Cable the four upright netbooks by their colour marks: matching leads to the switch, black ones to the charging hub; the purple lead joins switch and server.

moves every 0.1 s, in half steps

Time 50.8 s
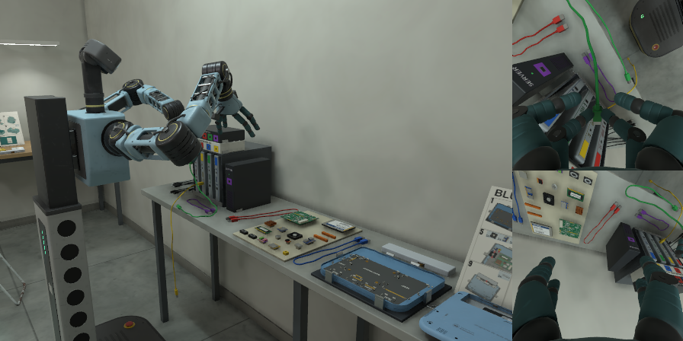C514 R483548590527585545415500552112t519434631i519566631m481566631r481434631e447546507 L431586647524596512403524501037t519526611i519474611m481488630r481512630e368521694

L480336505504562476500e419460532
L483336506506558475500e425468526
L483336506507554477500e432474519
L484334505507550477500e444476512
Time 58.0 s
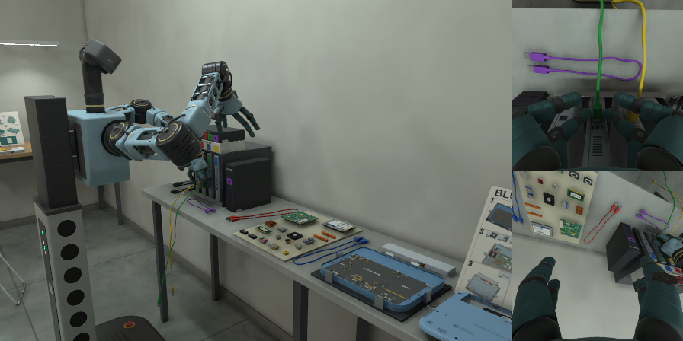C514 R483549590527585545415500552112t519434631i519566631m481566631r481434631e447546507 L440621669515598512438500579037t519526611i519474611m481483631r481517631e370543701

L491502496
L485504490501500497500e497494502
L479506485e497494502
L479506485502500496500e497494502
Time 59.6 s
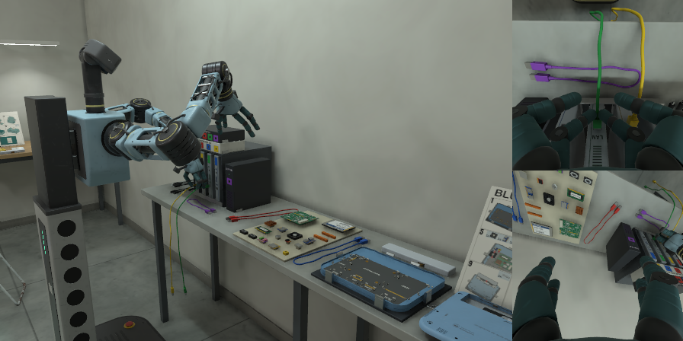C514 R483548590528585545415500552112t519434631i519566631m481566631r481434631e447546507 L436623667517598513438500579037t519526611i519474611m481491629r481508628e369542702

hold
hold
hold
L503500505
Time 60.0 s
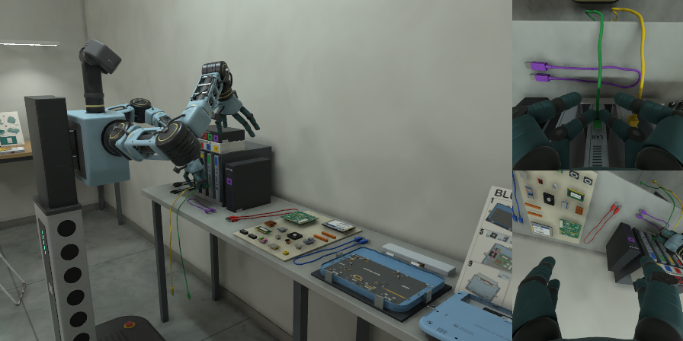C514 R483548590528585545415500552112t519434631i519566631m481566631r481434631e447546507 L436623667517598513438500579037t519526611i519474611m481491629r481508628e369542702

L508502509
L514502512
L516502516
L519502516
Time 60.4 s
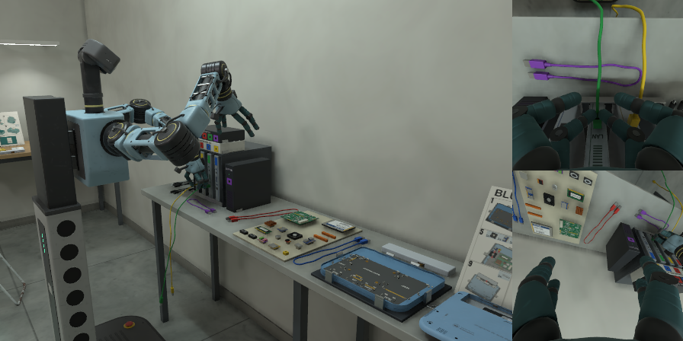C514 R483548590528585545415500552112t519434631i519566631m481566631r481434631e447546507 L438623668516598513438500579037t519526611i519474611m481491628r481509628e369543702

L519502516
L519502516
L521502520
hold
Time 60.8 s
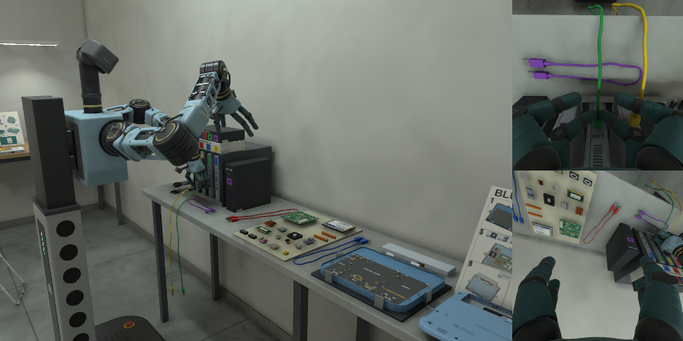C514 R482548590528585545415500552112t519434631i519566631m481566631r481434631e447546507 L438623668516598513438500579037t519526611i519474611m481492628r481509628e370543701

L519502519
L509498511
L500496504
L499494503
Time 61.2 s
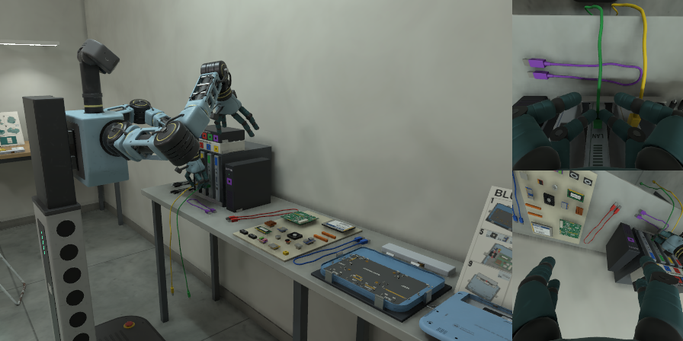C514 R483548590528585545415500552112t519434631i519566631m481566631r481434631e447546507 L438623668516598513438500579037t519526611i519474611m481492628r481509628e370543701

hold
hold
hold
hold
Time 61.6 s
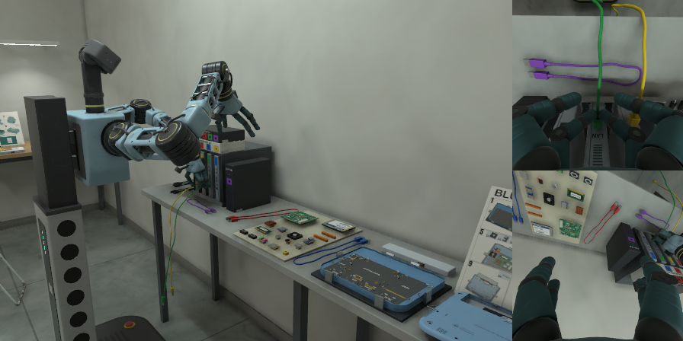C514 R483548590528585545415500552112t519434631i519566631m481566631r481434631e447546507 L438623668516598513438500579037t519526611i519474611m481492628r481509628e369543702

hold
Lm500514492r500484492
Lm500490499r500510499
Lm500491498r500509498
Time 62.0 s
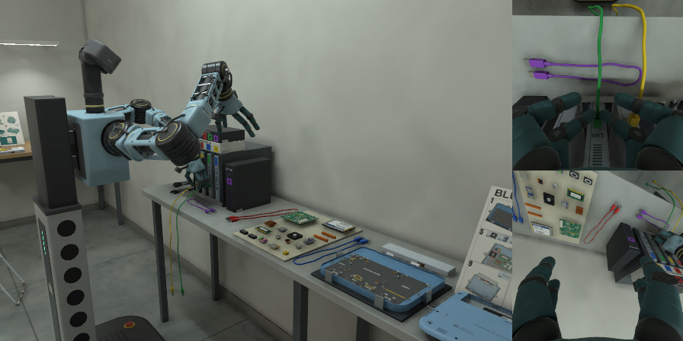C514 R483548590528585545415500552112t519434631i519566631m481566631r481434631e447546507 L438623668516598513438500579037t519526611i519474611m481488627r481512628e369543702

Lm500491498r500509498
Lm500490498r500510498
Lm500496502r500504502
Lm500500504r500500504
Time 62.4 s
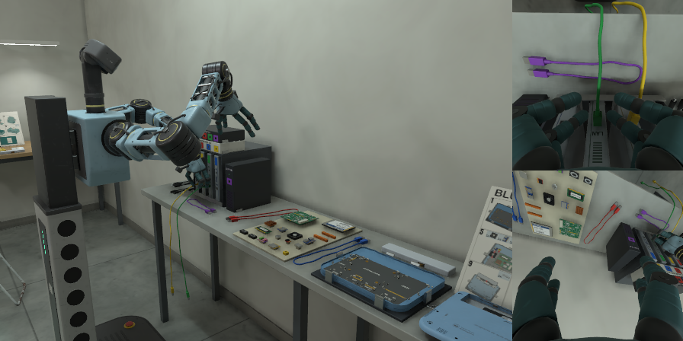C514 R483549591528585545415500552112t519434631i519566631m481566631r481434631e447546507 L438622668517598513438500579037t519526611i519474611m481479627r481521627e369543702

Lm500504503r500496503
Lm500502503r500497503
hold
hold
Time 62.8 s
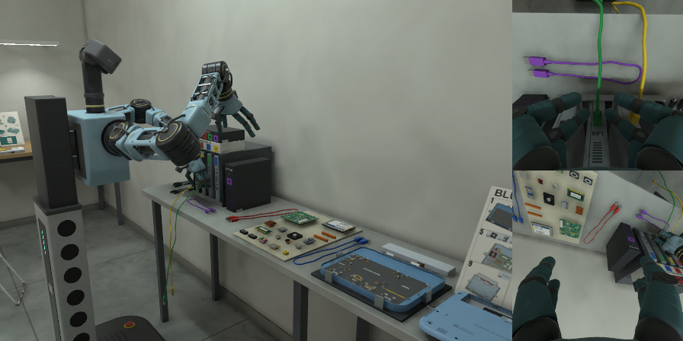C514 R483549591527585545415500552112t519434631i519566631m481566631r481434631e447546507 L438622668517598513438500579037t519526611i519474611m481482631r481518631e369543702

hold
hold
hold
hold
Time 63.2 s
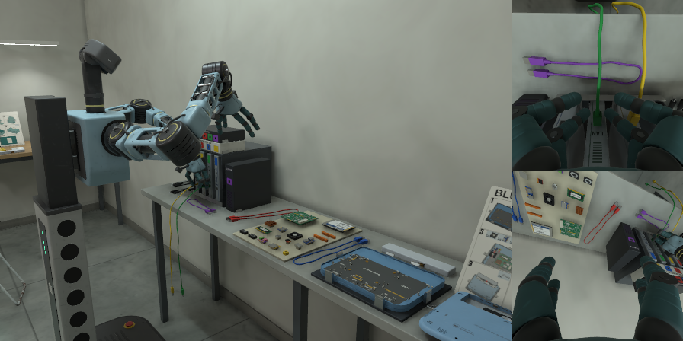C514 R483549590528585545415500552112t519434631i519566631m481566631r481434631e447546507 L438622668517598513438500579037t519526611i519474611m481481631r481518631e369543702

hold
hold
hold
hold
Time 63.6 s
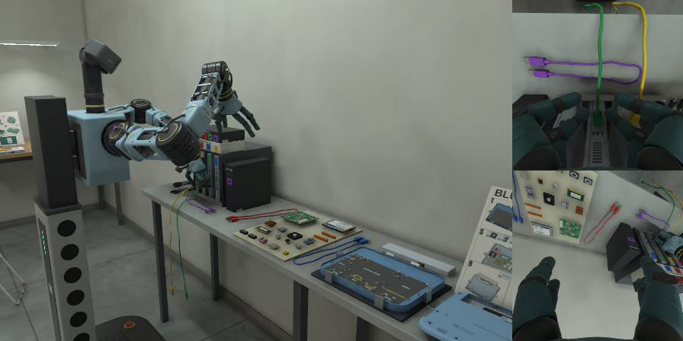C514 R483549590528585545415500552112t519434631i519566631m481566631r481434631e447546507 L438622668517598513438500579037t519526611i519474611m481481631r481518631e369543702

hold
hold
hold
hold
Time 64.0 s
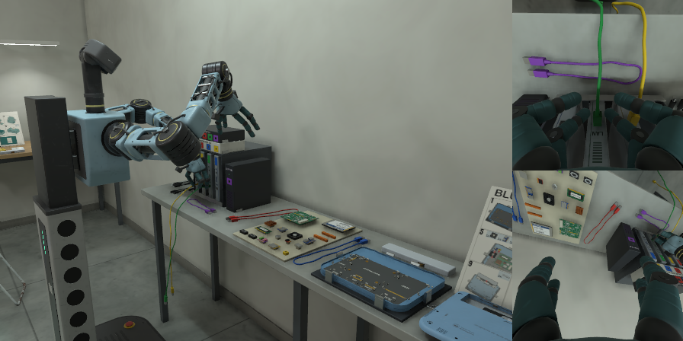C514 R483549590528585545415500552112t519434631i519566631m481566631r481434631e447546507 L438622668517598513438500579037t519526611i519474611m481481631r481518631e369543702

hold
hold
hold
hold
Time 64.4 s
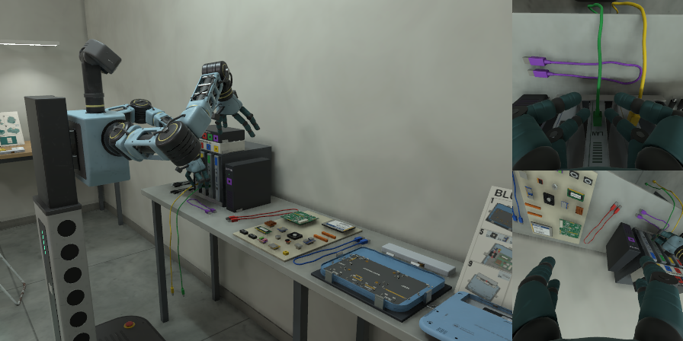C514 R483549590528585545415500552112t519434631i519566631m481566631r481434631e447546507 L438622668517598513438500579037t519526611i519474611m481481631r481518631e369543702

hold
hold
hold
hold
